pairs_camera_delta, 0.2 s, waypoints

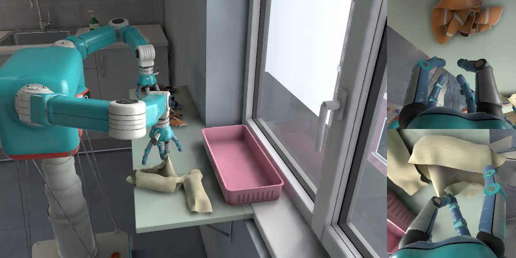R -112 96 1281, 1 89 46, -58 -37 73, 0, tips 0 -5 125, 76 0 122, 0 2 126, -75 0 122. L -207 -135 1605, -1 89 46, 99 -7 16, 34, tips 0 24 123, 24 0 123, 0 -24 123, -24 0 123. Base. Camera 768, -1 -88 -47

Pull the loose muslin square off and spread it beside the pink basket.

R: position x=+0 y=-3 z=+17 rotation rx=+0.1 ry=+0.0 rz=-0.1 thumb thumb_x=+0 thumb_y=+26 thumb_z=-19 index index_x=+0 index_y=+0 index_z=+0 middle middle_x=+0 middle_y=-39 middle_z=-31 ring ring_x=+0 ring_y=+0 ring_z=+0 | L: position x=+0 y=+0 z=+0 grip=+1 thumb thumb_x=+0 thumb_y=+0 thumb_z=+0 index index_x=+0 index_y=+0 index_z=+0 middle middle_x=+0 middle_y=+0 middle_z=+0 ring ring_x=+0 ring_y=+0 ring_z=+0 | base forward=+0 left=+0 turn_left=+0.0
